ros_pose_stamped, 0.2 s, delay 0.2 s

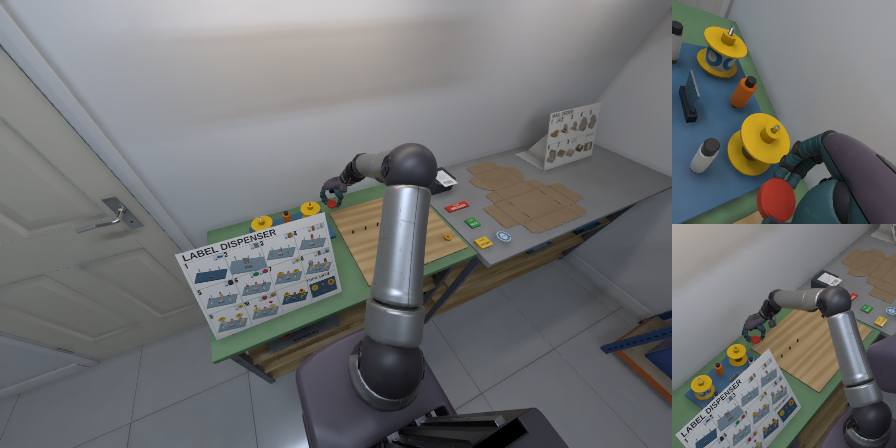R 662 -120 122, 0 0 -100, 74 67 0, 35, tips 16 22 124, 24 72 125, 6 71 125, -10 41 57, -22 41 52. Base. Camera 16 123 763, 62 -25 -75, -37 -93 0
pose: {position: {x: 0.6624, y: -0.1201, z: 0.1216}, orientation: {x: -0.407, y: -0.913, z: 0.000, w: 0.003}}
gripper: {position: 0.0350}
thumb: {thumb_x: 0.0155, thumb_y: 0.0215, thumb_z: 0.1241}
index: {index_x: 0.0236, index_y: 0.0720, index_z: 0.1248}
middle: {middle_x: 0.0058, middle_y: 0.0710, middle_z: 0.1250}
ring: {ring_x: -0.0102, ring_y: 0.0414, ring_z: 0.0570}
little: {little_x: -0.0216, little_y: 0.0414, little_z: 0.0516}
base: {forward: 0.0000, left: 0.0000, turn_left: 0.000}

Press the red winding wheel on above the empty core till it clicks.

pose: {position: {x: 0.7005, y: -0.0451, z: 0.1519}, orientation: {x: -0.439, y: -0.898, z: 0.000, w: 0.002}}
gripper: {position: 0.0197}
thumb: {thumb_x: 0.0145, thumb_y: 0.0365, thumb_z: 0.1211}
index: {index_x: 0.0229, index_y: 0.0665, index_z: 0.1239}
middle: {middle_x: 0.0057, middle_y: 0.0617, middle_z: 0.1222}
ring: {ring_x: -0.0104, ring_y: 0.0416, ring_z: 0.0569}
little: {little_x: -0.0215, little_y: 0.0422, little_z: 0.0507}
